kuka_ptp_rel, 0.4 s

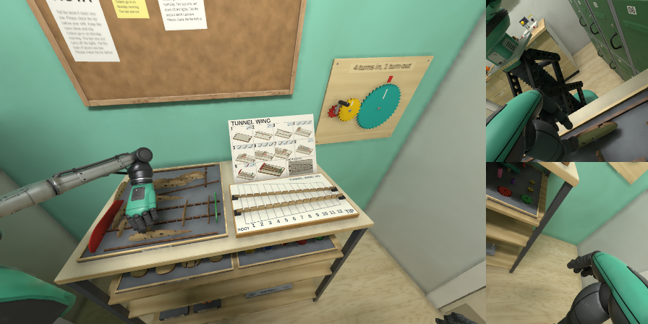R joints 80 106 -125 119 -164 18 -114, 301 -432 791, 0 0 -100, 100 0 0, 96, tips 15 -12 123, 21 106 124, 4 106 125, -13 107 122, -28 104 102. L joints 57 73 -64 85 108 -113 -136, 332 415 921, -10 -4 -99, 87 49 -10, 4, tips 15 -33 124, 16 -60 126, 6 -44 74, -10 -40 66, -21 -39 60. Torso joints 301. Base. Head 15 30. Camera 118 24 1375, 79 23 -56, 27 -96 -2

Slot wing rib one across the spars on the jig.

L: PTP_REL {A1 -1.72, A2 -1.51, A3 -0.56, A4 -1.44, A5 -0.93, A6 2.17, A7 -1.31}
L: GRIP(4.3)
